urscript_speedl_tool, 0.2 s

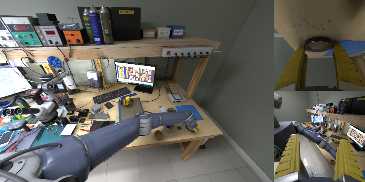R 327 100 143, -92 13 36, 38 14 92, 110. L 473 722 482, 57 79 24, -39 0 92, 80. Camera 740, 0 59 80, 100 0 0

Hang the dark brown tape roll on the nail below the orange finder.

speedl(in_tool([0.000, 0.000, 0.000, 0.00, 0.00, 0.00]), a=5) # right
rq_move(0) # right
speedl(in_tool([-0.074, 0.014, -0.129, -0.04, 0.04, 0.14]), a=5) # left
rq_move(91) # left
